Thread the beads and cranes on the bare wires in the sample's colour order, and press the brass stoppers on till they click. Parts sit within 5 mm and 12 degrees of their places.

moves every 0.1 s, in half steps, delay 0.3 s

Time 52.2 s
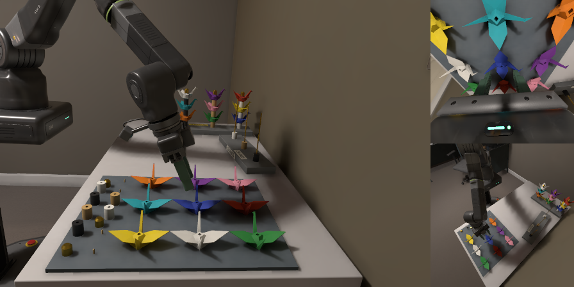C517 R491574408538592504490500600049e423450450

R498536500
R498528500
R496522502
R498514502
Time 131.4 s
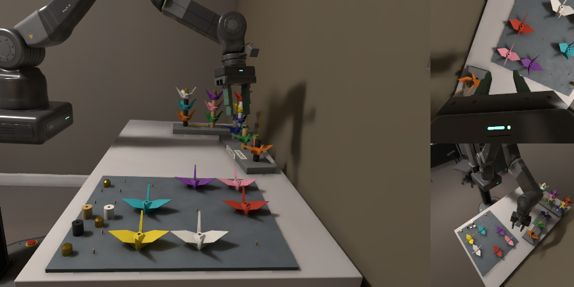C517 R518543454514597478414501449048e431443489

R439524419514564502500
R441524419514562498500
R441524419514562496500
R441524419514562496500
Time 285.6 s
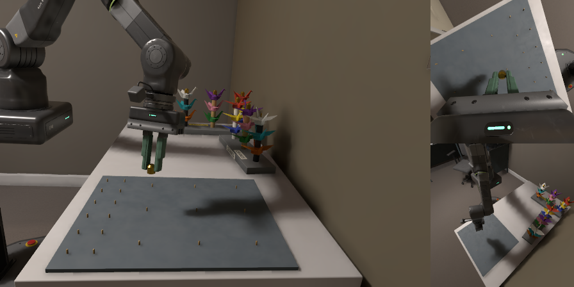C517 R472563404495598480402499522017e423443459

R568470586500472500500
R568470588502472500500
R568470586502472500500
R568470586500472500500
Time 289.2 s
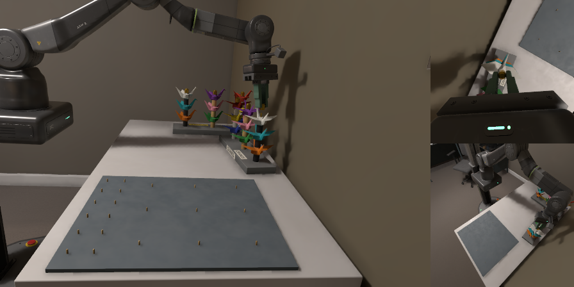C517 R540542487512598484421500438017e443462505

R498512500
R498514500
R498514498
R498514498
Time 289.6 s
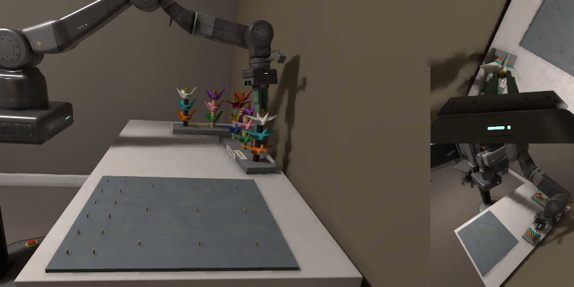C517 R540545487512598484421500438017e444463505

R498516498
R498520500
hold
hold
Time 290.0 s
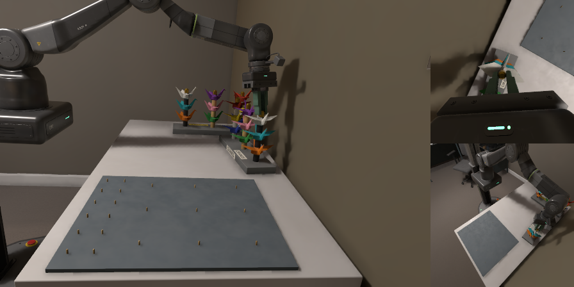C517 R540547487513598484421500438017e444464505

R498520498
R498522498
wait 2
R498510498
R498500498
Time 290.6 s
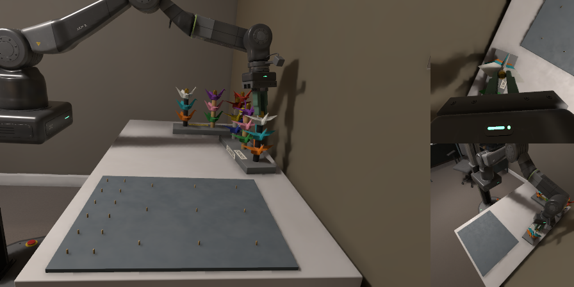C517 R540547487513598483421500438017e444464505

R498496498
R498494498
hold
hold
R498494498498500500510
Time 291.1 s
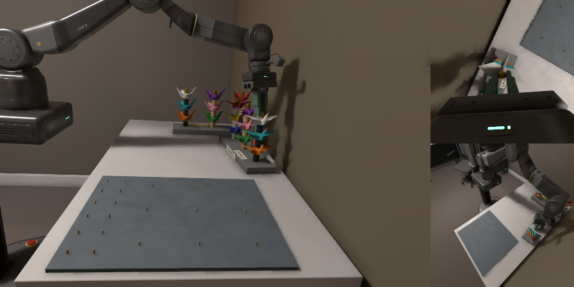C517 R540547487512598484421500438017e444464505

hold
hold
hold
R498500500500500500500
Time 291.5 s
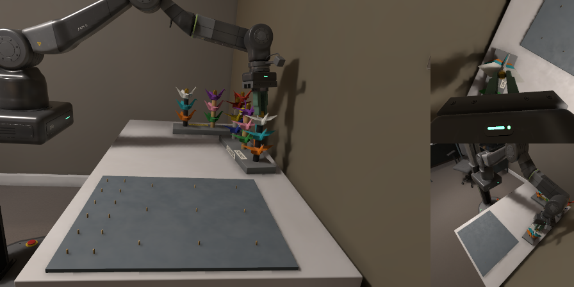C517 R540547487512598484421499438017e444464505

R498500502
R498494500
R496484501
R496468501500500500540
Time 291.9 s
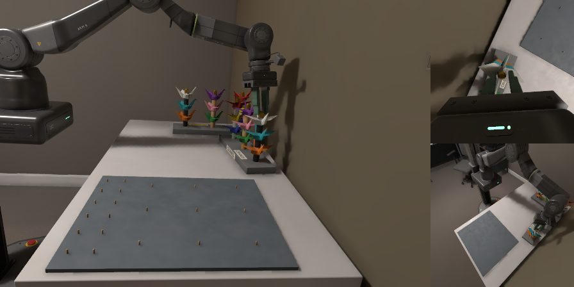C517 R540547487512598483421500438027e444464505

R498448500500500500540
R492430497500500500540
R477418493500500500540
R452426488500500500540
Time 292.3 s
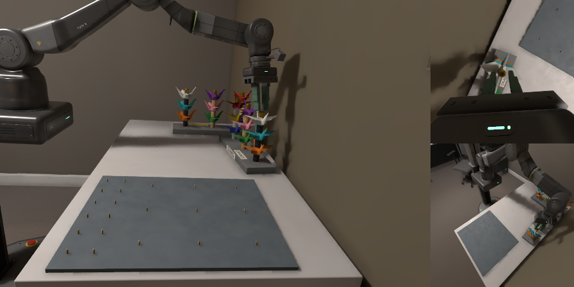C517 R540542487512598483421499438027e444463505

R427444481500500500524
R410464475
R404474472
R412482475500500500500
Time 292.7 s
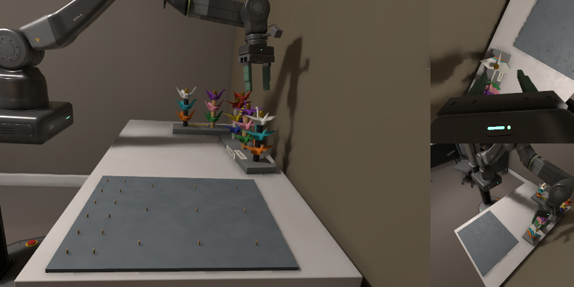C517 R533527485512598483421500438067e438452504

R427486481
R446490485
R460492489
R475494493
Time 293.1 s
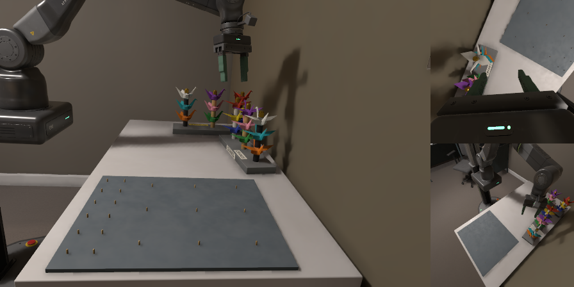C517 R514522480513598483421500438070e422433501

R483496496
R490498497
hold
R498498500
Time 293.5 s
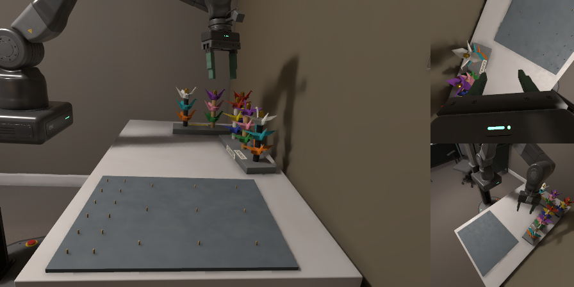C517 R507521478513598483421500438070e416427499

hold
hold
hold
hold
